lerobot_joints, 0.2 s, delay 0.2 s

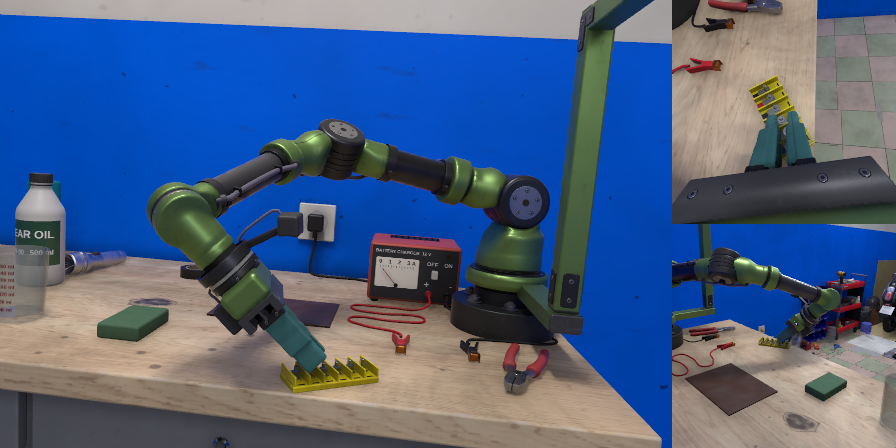R joints -12 76 60 64 -70 123 9, 278 319 935, -69 -16 -71, -23 97 0, 12. Camera 192 920 1157, 11 -99 -11, -99 -12 7
{"j1.pos": -12.2, "j2.pos": 75.9, "j3.pos": 60.2, "j4.pos": 63.8, "j5.pos": -69.7, "j6.pos": 122.8, "j7.pos": 8.7, "grip.pos": 13}

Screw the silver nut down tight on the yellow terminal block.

{"j1.pos": -32.5, "j2.pos": 72.0, "j3.pos": 42.2, "j4.pos": 54.2, "j5.pos": -88.7, "j6.pos": 143.3, "j7.pos": -41.4, "grip.pos": 8}
